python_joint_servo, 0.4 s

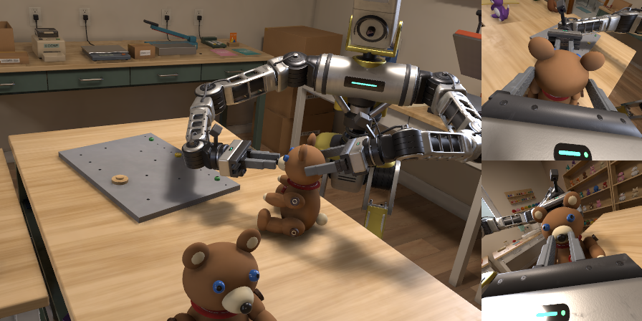R joints 64 50 -76 67 0 72 -98, 528 -174 152, 8 99 14, 99 -6 -14, 26. L joints 78 19 -70 65 -52 61 -63, 537 -70 173, -8 -90 -42, -100 9 0, 99. Torso joints 358. Base. Camera 1607 17 625, -89 -22 -40, -28 96 8
right.servo_j([1.122, 0.880, -1.329, 1.177, 0.002, 1.249, -1.702])
right.gripper.move(0.026)
left.servo_j([1.365, 0.325, -1.228, 1.136, -0.907, 1.067, -1.099])
left.gripper.move(0.099)
torso.move(0.358)
base.move(0.000, 0.000, 0.000)

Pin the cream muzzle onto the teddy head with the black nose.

right.servo_j([1.111, 0.903, -1.321, 1.142, -0.002, 1.303, -1.707])
left.servo_j([1.366, 0.323, -1.230, 1.134, -0.907, 1.070, -1.098])
left.gripper.move(0.090)
